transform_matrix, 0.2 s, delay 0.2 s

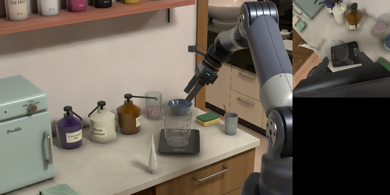R 375 -554 192, 55 16 -82, 20 -98 -6, 86. Camera 176 1042 827, 20 -91 -37, -98 -21 -2
matrix: 0.809 0.197 0.554 0.375 0.128 -0.978 0.162 -0.554 0.574 -0.060 -0.817 0.192; gripper: 0.086

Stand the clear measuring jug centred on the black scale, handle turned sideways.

matrix: 0.807 0.198 0.556 0.345 0.125 -0.978 0.168 -0.528 0.577 -0.066 -0.814 0.217; gripper: 0.110
